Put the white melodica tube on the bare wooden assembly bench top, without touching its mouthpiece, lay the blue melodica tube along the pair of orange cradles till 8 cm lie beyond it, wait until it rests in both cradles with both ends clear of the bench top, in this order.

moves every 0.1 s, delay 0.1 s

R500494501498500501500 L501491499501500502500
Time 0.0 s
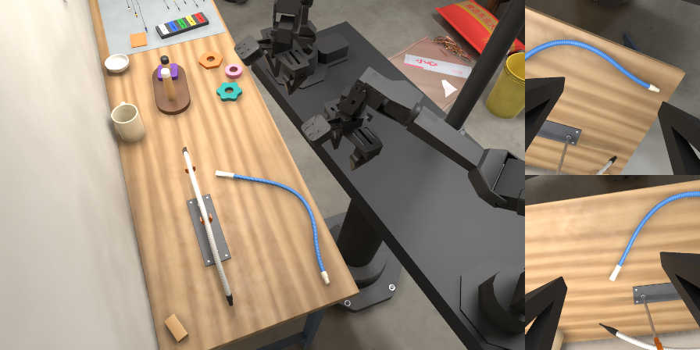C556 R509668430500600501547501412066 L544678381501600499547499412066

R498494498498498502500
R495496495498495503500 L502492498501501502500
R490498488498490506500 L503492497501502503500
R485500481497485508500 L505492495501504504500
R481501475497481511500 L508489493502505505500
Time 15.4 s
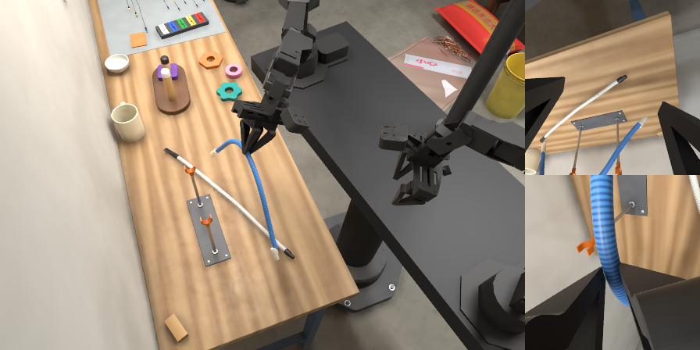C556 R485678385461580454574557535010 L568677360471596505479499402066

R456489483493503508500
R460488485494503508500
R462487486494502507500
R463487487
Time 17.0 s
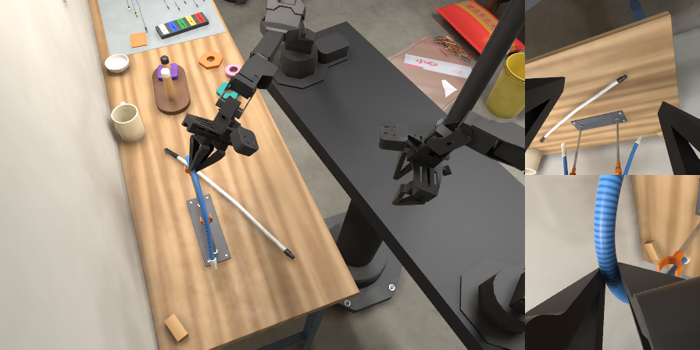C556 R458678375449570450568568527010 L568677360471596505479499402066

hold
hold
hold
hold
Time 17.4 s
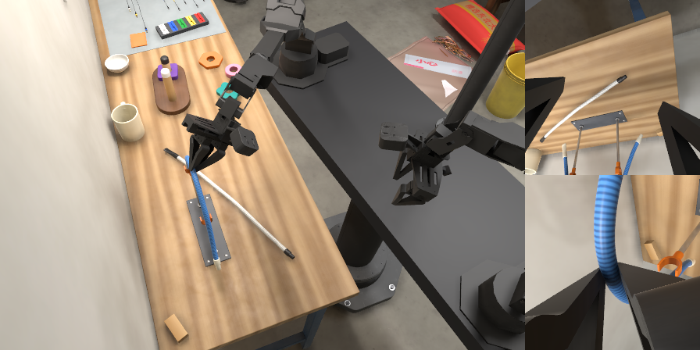C556 R458678375449570450568568527010 L568677360471596505479499402066

hold
hold
hold
R497493501497501502500
R496499501496501502500
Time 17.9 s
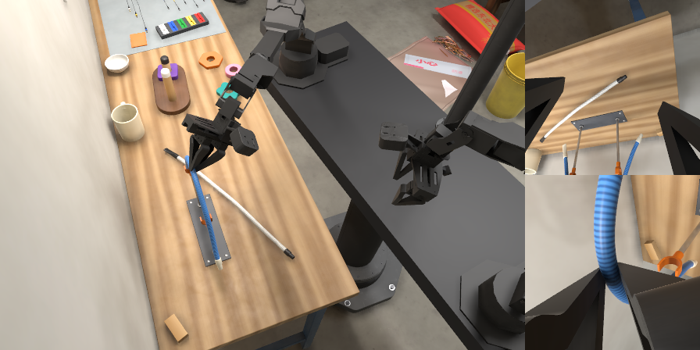C556 R458678375449570450568568527010 L568677360471596505479499402066

R495506502
R496506503496501502500
R496500504
R497494504495501503500
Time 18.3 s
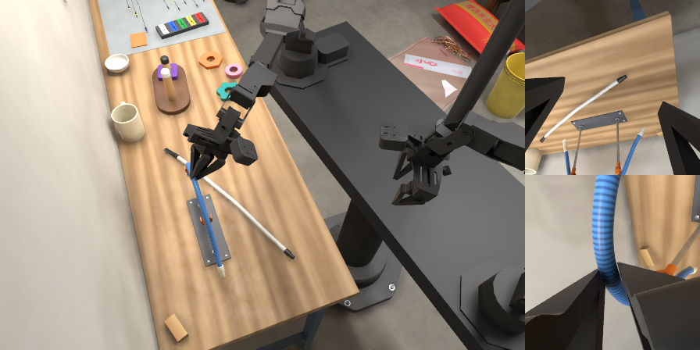C556 R457687374449571451568568527010 L568677360471596505479499402066

R498489503
R498487503
hold
hold
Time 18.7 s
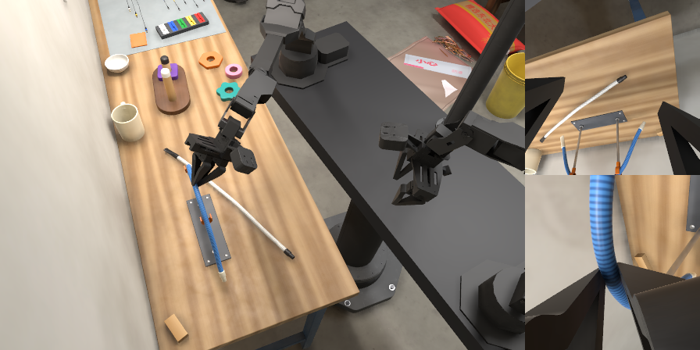C556 R457693375448570452568568526010 L568677360471596505479499402066

hold
hold
hold
hold
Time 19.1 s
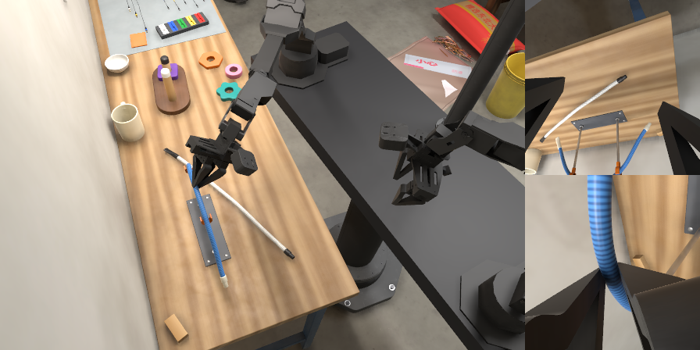C556 R457694375448570452568569527010 L568677360471596505479499402066

hold
hold
R500484500497500501500
hold
hold
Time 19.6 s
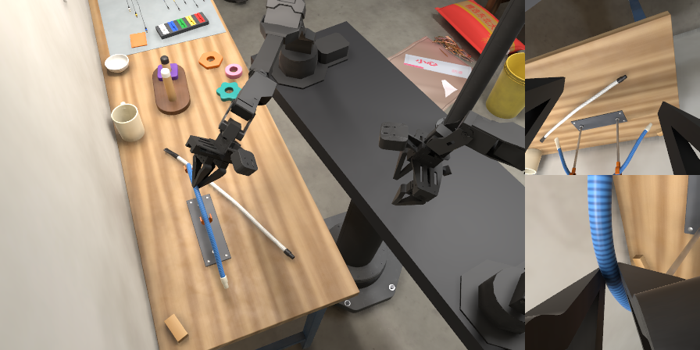C556 R457694375448570452568569527010 L568677360471596505479499402066

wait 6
R500484500497500501536
hold
hold
hold
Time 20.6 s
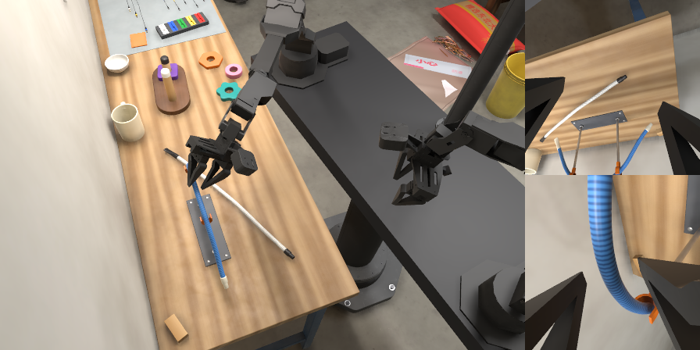C556 R457694375448570452568568527046 L568677360471596505479499402066

R502478502496500502500
R506466507495501502500
R512453513
R519438519
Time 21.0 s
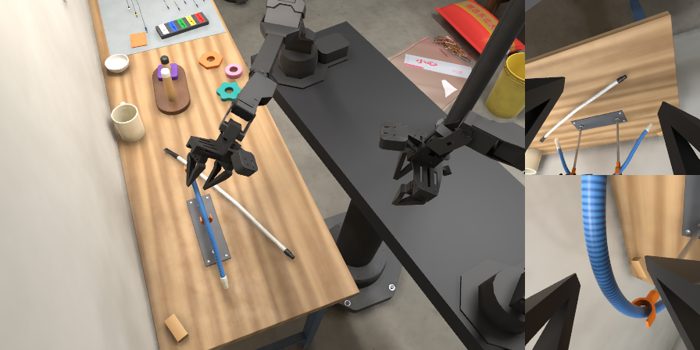C556 R457695376448571452568568526046 L568677360471596505479499402066

R526433524
R531433528
R532436529
R530439529
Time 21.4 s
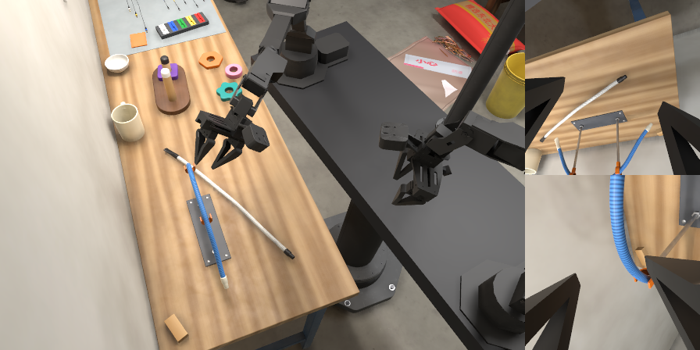C556 R464681382447570452568569525046 L568677360471596505479499402066

R526445527
R520453522
R514462517
hold
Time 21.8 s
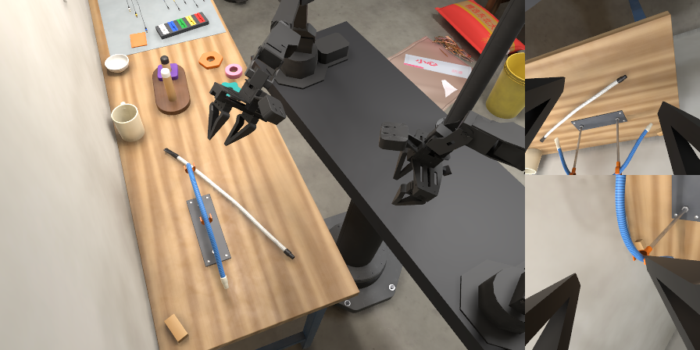C556 R472670389447569451568569525046 L568677360471596505479499402066

R504477508
R502479506
hold
hold
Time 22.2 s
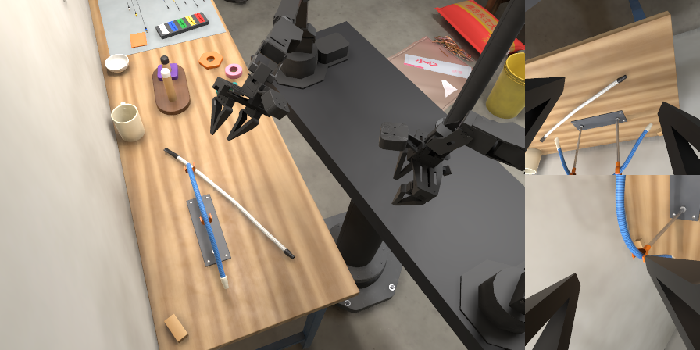C556 R473669390447570451568569525046 L568677360471596505479499402066

hold
hold
hold
hold
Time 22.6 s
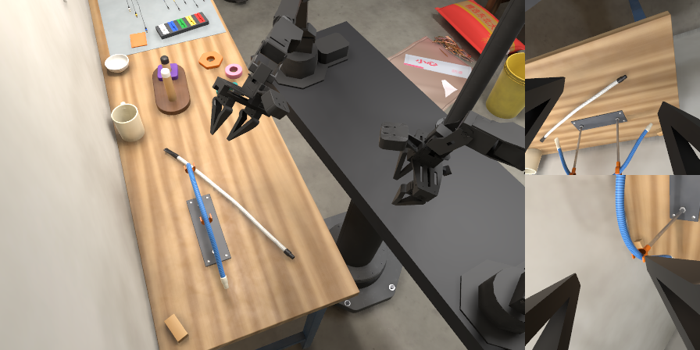C556 R473669390447570451568569526046 L568677360471595505479499402066

hold
hold
hold
hold
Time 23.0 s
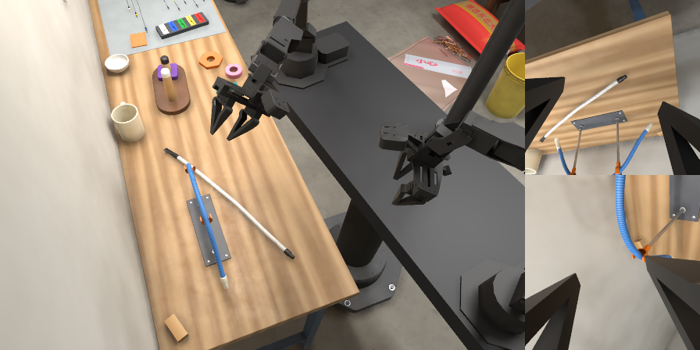C556 R473669390447570451568569526046 L568677360471595505479499402066

hold
hold
hold
hold
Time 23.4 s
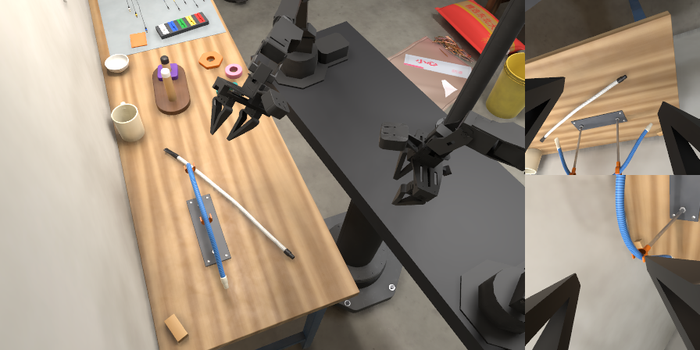C556 R473669390447570451568569526046 L568677360471595506479499402066

hold
hold
hold
hold
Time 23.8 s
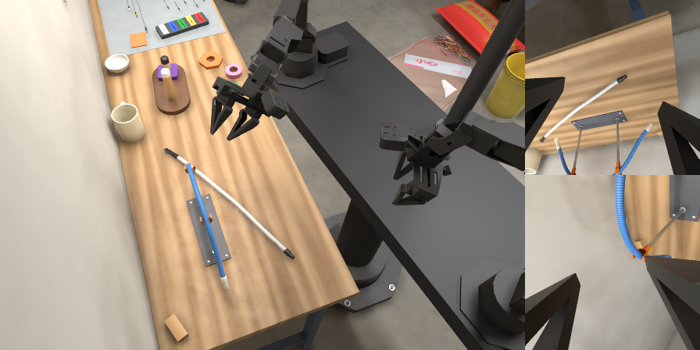C556 R473669390447570451568569526046 L568677360471595506479499402066

hold
hold
hold
hold
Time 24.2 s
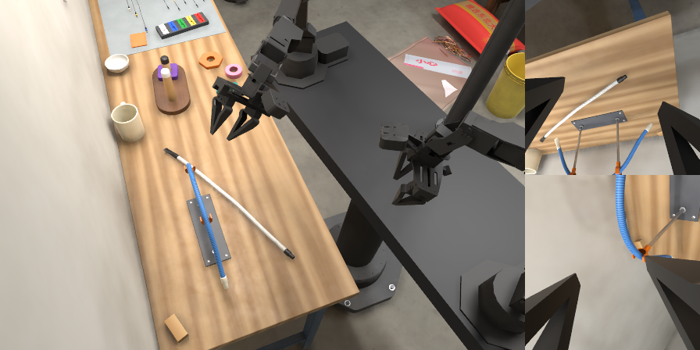C556 R473669390447570451568569526046 L568677360471595506479499402066

hold
hold
hold
hold
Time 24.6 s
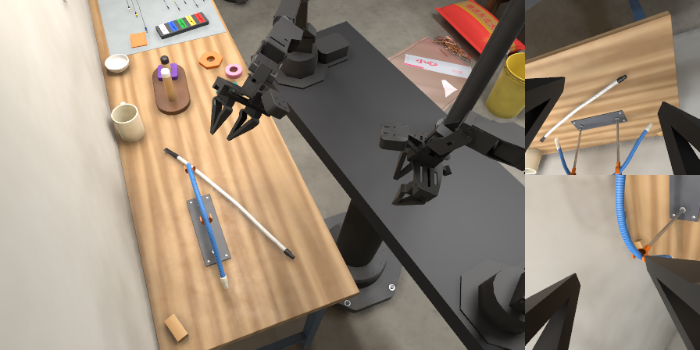C556 R473669390447570451568569526046 L568677360471595506479499402066

hold
hold
